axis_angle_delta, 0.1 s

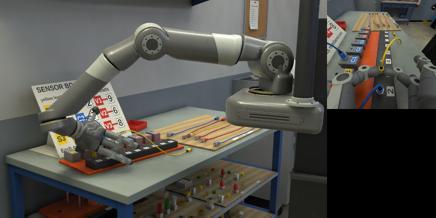R 581 96 63, -33 -80 -50, -92 38 0, 6, tips 0 -17 158, 30 95 176, 0 13 160, -30 95 176. Base. Camera -159 1385 506, 38 -90 -20, -92 -39 1

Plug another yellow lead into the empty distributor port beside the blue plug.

position: 0.0 -0.2 -0.8; rotation: 0.27 0.92 0.29 0.1; gripper: 0.0; thumb: 0.0 0.9 -0.5; index: 0.0 -0.1 0.0; middle: 0.0 -1.6 -0.9; ring: 0.0 0.0 0.0
base: 0.0 0.0 0.0
